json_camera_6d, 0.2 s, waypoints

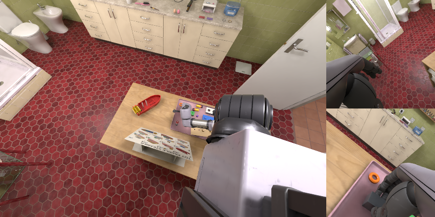R 174 17 1034, 0 42 91, 30 -87 40, 19, tips 15 30 125, 22 64 126, 5 65 126, -11 40 65, -27 37 59. L -181 396 128, 0 42 91, 94 32 -15, 96, tips 15 12 123, 26 -105 124, 5 -106 125, -16 -106 122, -40 -102 103. Base. Head -69 65. Camera 980, 0 -42 -91
{"right": {"position": [0.174, 0.017, 1.034], "rotation": [-0.953, -0.275, 0.126, 0.302, -0.866, 0.398], "gripper": 0.019, "thumb": [0.015, 0.030, 0.125], "index": [0.022, 0.064, 0.126], "middle": [0.005, 0.065, 0.126], "ring": [-0.011, 0.040, 0.065], "little": [-0.027, 0.037, 0.059]}, "left": {"position": [-0.181, 0.396, 0.128], "rotation": [0.355, -0.849, 0.392, 0.935, 0.322, -0.148], "gripper": 0.096, "thumb": [0.015, 0.012, 0.123], "index": [0.026, -0.105, 0.124], "middle": [0.005, -0.106, 0.125], "ring": [-0.016, -0.106, 0.122], "little": [-0.040, -0.102, 0.103]}, "base": [0.000, 0.000, 0.000], "head": [-1.209, 1.140]}

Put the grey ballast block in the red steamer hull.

{"right": {"position": [0.174, 0.018, 1.034], "rotation": [-0.953, -0.275, 0.126, 0.302, -0.866, 0.398], "gripper": 0.003, "thumb": [0.020, 0.068, 0.106], "index": [0.020, 0.043, 0.117], "middle": [0.005, 0.047, 0.116], "ring": [-0.011, 0.040, 0.063], "little": [-0.027, 0.037, 0.057]}, "left": {"position": [-0.180, 0.396, 0.128], "rotation": [0.355, -0.849, 0.392, 0.935, 0.322, -0.148], "gripper": 0.096, "thumb": [0.015, 0.012, 0.123], "index": [0.026, -0.105, 0.124], "middle": [0.005, -0.106, 0.125], "ring": [-0.016, -0.106, 0.122], "little": [-0.040, -0.102, 0.103]}, "base": [0.000, 0.000, 0.000], "head": [-1.207, 1.140]}
